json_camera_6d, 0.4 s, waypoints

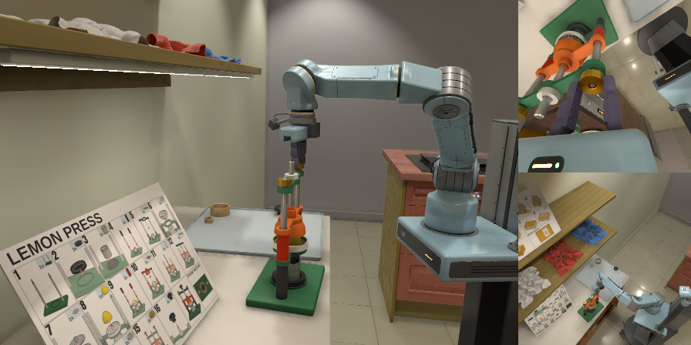R 105 -32 1027, -1 98 20, 52 -17 84, 29. Base. Camera 495, 1 -98 -22
{"arm": {"position": [0.105, -0.032, 1.027], "rotation": [-0.856, -0.112, 0.505, 0.517, -0.171, 0.839], "gripper": 0.029}, "base": [0.000, 0.000, 0.000]}

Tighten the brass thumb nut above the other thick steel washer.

{"arm": {"position": [0.104, -0.032, 1.032], "rotation": [-0.916, -0.096, 0.391, 0.402, -0.186, 0.896], "gripper": 0.040}, "base": [0.000, 0.000, 0.000]}
